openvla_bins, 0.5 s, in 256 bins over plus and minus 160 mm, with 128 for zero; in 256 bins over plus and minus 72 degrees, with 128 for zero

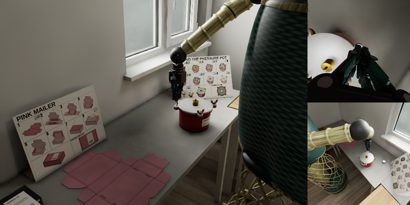R 127 -35 1488, 0 90 44, -78 -27 56, 3. Base. Camera 810, 0 -90 -44

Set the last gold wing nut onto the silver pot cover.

128 140 133 128 128 128 0 128 128 128
